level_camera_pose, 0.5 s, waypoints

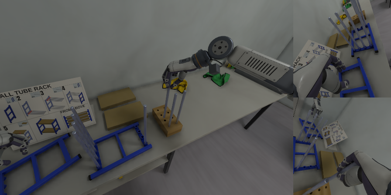R 104 308 433, -20 97 10, -95 -22 24, 3, tips 15 38 124, 24 53 125, 6 57 126, -10 42 56, -22 42 51. L -456 424 174, 0 100 0, -56 0 -83, 30, tips 16 -24 124, 24 -70 126, 6 -70 125, -10 -40 66, -21 -39 60. Base. Camera 630, 0 66 75, 100 0 0
R526577358480597510405478524003t500500500i500500500m500500500r500500500l500500500 L386606294500600500444500417030t500500500i500500500m500500500r500500500l500500500 B500500500

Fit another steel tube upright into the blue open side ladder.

R501574342478597504403478493000t501510497i499497499m500493497 Lm500499500
